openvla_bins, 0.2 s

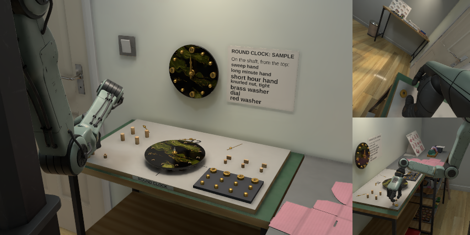R -320 106 1376, 0 92 39, -77 -25 59, 18, tips 22 30 129, 23 83 130, 8 52 89, -13 49 79. Base. Camera 1517, -2 -93 -38

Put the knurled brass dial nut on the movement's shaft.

123 131 130 128 125 127 41 128 128 128 128 128 128 128 128 128 128 128 128 128 128 128
